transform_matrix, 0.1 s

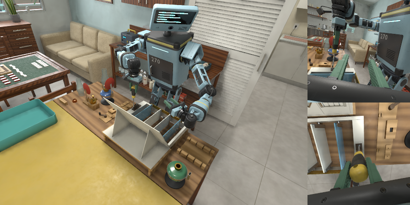R 489 62 263, 1 0 -100, 20 -98 0, 33. L 437 340 281, -27 -96 8, -96 27 -2, 46. Base. Camera 1250 805 942, -65 -47 -59, -63 78 7
right matrix: 0.981 0.196 0.007 0.489 0.196 -0.981 0.000 0.062 0.007 0.001 -1.000 0.263; gripper: 0.033
left matrix: 0.008 -0.962 -0.274 0.437 0.085 0.273 -0.958 0.340 0.996 -0.016 0.084 0.281; gripper: 0.046
base: 0.000 0.000 0.000

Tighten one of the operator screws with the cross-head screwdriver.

right matrix: 0.782 0.623 0.007 0.488 0.623 -0.782 -0.003 0.062 0.004 0.007 -1.000 0.263; gripper: 0.000
left matrix: 0.008 -0.962 -0.274 0.437 0.085 0.273 -0.958 0.340 0.996 -0.016 0.084 0.280
